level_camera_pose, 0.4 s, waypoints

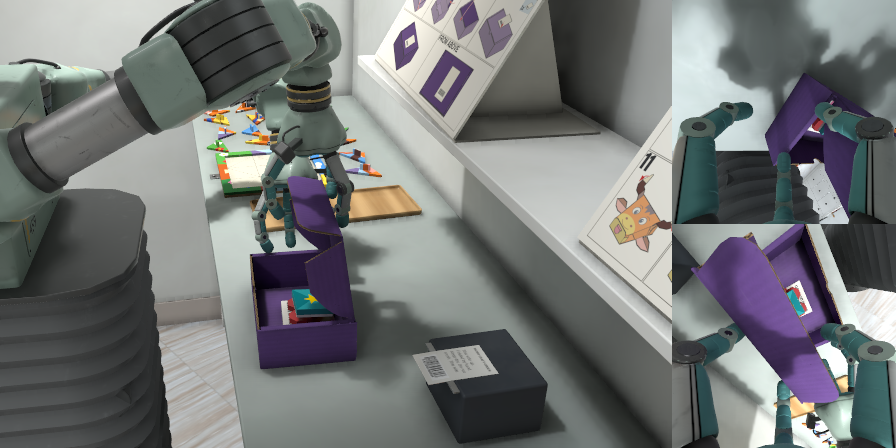R -25 437 942, 6 100 1, -63 3 78, 94, tips 0 -56 147, 47 27 146, -48 27 146. L -68 557 1061, 6 92 -39, 93 -19 -32, 80, tips 0 48 147, 41 -24 147, -42 -24 147. Base. Camera 1386, 0 44 90, 100 -1 0
R494609486506600501437503578094t500500500i500500500m500500500 L483639515506592461593481468080t500500500i500500500m500500500 B500500500

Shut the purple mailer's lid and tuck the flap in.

R481613484481598497438490578069t500506500i492496500m508496500 L483642515507593464593480468080t500500499m503494502
